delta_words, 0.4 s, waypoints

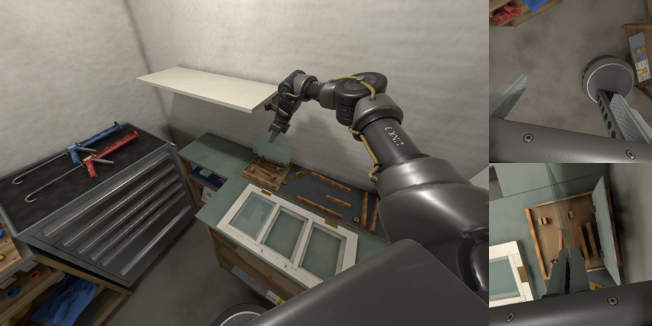R 135 465 665, -21 97 13, 52 0 85, 2. L -592 317 37, 0 100 0, 93 0 36, 110. Base. Head -21 43. Camera 675, 0 68 73, 100 0 0

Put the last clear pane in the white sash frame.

R right 1 up 1 near 1 tipaway 0 close 2 L away 1 B500500444
